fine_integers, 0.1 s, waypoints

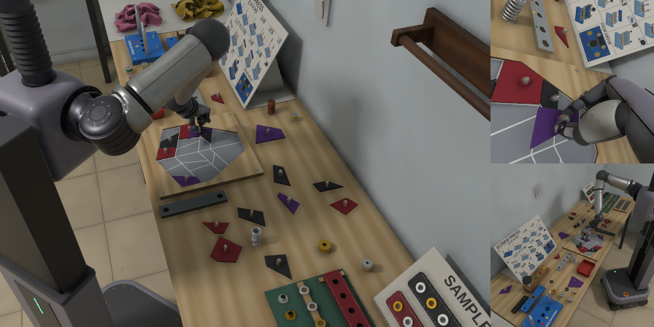R 472 -59 65, 1 -1 -100, 100 0 1, 1, tips 13 29 105, 14 50 106, 5 37 58, -8 35 52. Base. Camera -436 -805 1002, 62 39 -68, 53 -85 -1
47157,-5901,6548,22126,22137,-7,150,1257,2914,10493,1352,4979,10612,548,3669,5790,-845,3454,5159,0,0,0

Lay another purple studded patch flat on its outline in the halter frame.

45688,-2087,3347,21008,23248,26,0,1329,3406,10367,1413,4447,10383,548,3669,5802,-842,3465,5005,14,-34,6
